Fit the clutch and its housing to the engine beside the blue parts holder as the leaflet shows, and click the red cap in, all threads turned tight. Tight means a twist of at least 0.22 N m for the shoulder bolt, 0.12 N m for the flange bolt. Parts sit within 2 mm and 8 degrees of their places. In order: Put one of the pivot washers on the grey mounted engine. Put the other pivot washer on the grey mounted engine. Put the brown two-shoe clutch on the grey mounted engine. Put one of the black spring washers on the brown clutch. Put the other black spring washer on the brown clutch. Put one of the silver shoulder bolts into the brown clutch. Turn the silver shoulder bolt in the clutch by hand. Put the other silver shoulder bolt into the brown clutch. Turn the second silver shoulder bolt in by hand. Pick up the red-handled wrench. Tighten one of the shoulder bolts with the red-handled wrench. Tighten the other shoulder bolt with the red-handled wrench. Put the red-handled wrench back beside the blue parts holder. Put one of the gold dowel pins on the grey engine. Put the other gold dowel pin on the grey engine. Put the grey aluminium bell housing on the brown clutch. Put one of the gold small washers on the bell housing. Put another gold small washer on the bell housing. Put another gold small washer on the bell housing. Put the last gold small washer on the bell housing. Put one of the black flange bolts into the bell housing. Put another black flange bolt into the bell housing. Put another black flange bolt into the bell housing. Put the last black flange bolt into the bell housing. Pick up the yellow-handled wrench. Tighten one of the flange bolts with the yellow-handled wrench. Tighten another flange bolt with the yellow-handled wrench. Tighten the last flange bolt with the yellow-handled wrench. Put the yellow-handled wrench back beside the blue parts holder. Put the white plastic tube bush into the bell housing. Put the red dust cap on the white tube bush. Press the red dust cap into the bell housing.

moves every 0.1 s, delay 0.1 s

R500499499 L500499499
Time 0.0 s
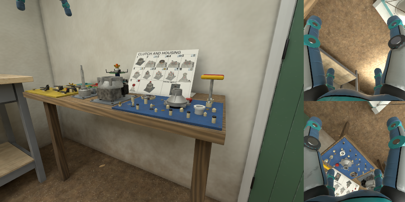C515 R545456300500600499407501538126t500427623i572500623m500572623r428500623e587416242 L435463340500600500593500463126t500573623i573500623m500427623r427500623e386428289 E522515

R500496499e503503503 L500496499
R499491499e508506510 L499491499e497503506
R499484499e510505513 L499484499e495502509
R500479499e508501513 L498479499e496495508
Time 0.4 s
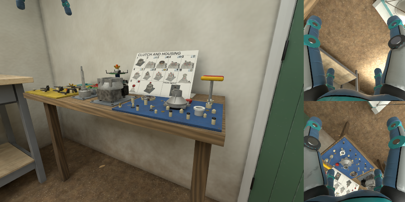C515 R545455300500600499407500538126t500427623i572500623m500572623r428500623e589418244 L435462340500600500593500463126t500573623i573500623m500427623r427500623e385429290 E522515

R500474499e504497512 L499473498e499490507
R500472498e501494510 L500472498501500500500e500488506
R500475499e500492508 L500476499e500487505
R500478500e501491506 L499478500e500486504
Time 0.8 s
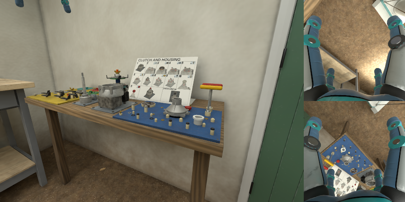C515 R549452302500600499407501538126t500427623i572500623m500572623r428500623e595425251 L439460342500600500593500463126t500573623i573500623m500427623r427500623e389434295 E522515

R500479499e501489505 L500478500e500485504
R499479499e500488505 L500478499e500485504
R499477499e499488505 L499478499500499500500e500485504
R500478500e500488505 L499478499e500485504
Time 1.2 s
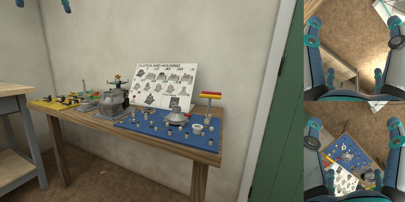C515 R546452299500600499408501540126t500427623i572500623m500572623r428500623e590429250 L436460341500600500592500461126t500573623i573500623m500427623r427500623e385436297 E522515

R500478500e500488505 L500477499e501485504
R500479499e500487504 L500478499e501485504
R500479499e500484502 L500479500e501487505
R500481499e501482500 L500481500e500488506
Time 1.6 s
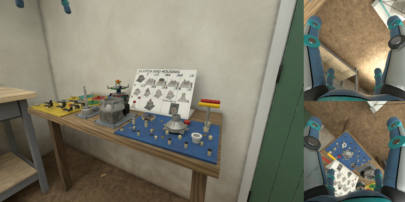C516 R547454299500600499407501537126t500427623i572500623m500572623r428500623e592435254 L436462339500600500593500464126t500573623i573500623m500427623r427500623e386441295 E522515

R499484499e502483500 L500485499e499489505
R499491499 L499492499
L499497499
R500499500
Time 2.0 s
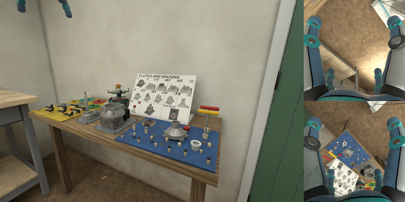C515 R543457301500600499407501538126t500427623i572500623m500572623r428500623e589436256 L433465342500600500593500463126t500573623i573500623m500427623r427500623e382444300 E522515

hold
hold
hold
B504500498
B513500492
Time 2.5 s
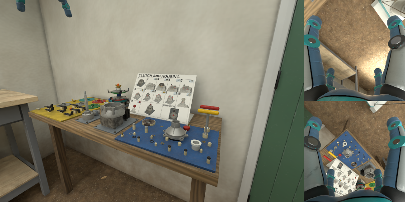C515 R540454299500600499408501539126t500427623i572500623m500572623r428500623e585433252 L430462340500600500592500462126t500573623i573500623m500427623r427500623e379441299 E522515

B526500482
B538499473
R504501504 L504500505 B548499466
B556498461
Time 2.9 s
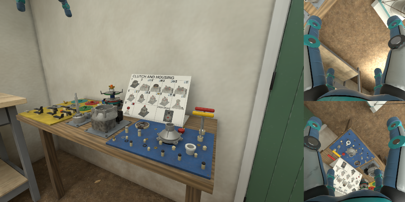C515 R547457305501600499408501539126t500427623i572500623m500572623r428500623e592436259 L437465346500600500593500462126t500573623i573500623m500427623r427500623e387445305 E522515

B561497460
B563496463
B562495466
L500499499 B557494473
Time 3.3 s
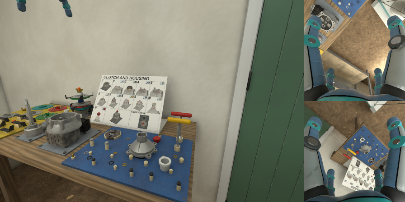C515 R549459298500600499408501540126t500427623i572500623m500572623r428500623e593438251 L439466341500600500592500461126t500573623i573500623m500427623r427500623e388446301 E522515

B549493484
R498497497 L498498496 B539493495
R497497496 B526492506
B513491515
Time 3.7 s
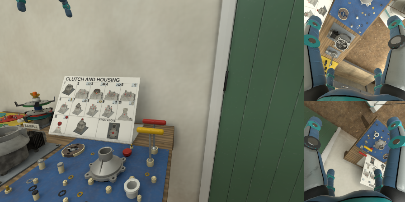C515 R548456301500600499408501539126t500427623i572500623m500572623r428500623e592434254 L438463342500600500593500462126t500573623i573500623m500427623r427500623e387443300 E522515

hold
hold
hold
hold
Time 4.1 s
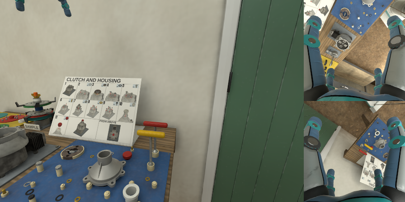C515 R548456300501600499407501538126t500427623i572500623m500572623r428500623e594435254 L437463340500600500593500463126t500573623i573500623m500427623r427500623e387443299 E522515

hold
hold
hold
hold
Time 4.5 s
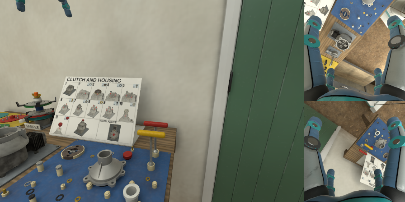C515 R548456300500600499408501538126t500427623i572500623m500572623r428500623e593435254 L438464340500600500593500463126t500573623i573500623m500427623r427500623e387443299 E522515

hold
B500500500 E501501
E514513
E541537
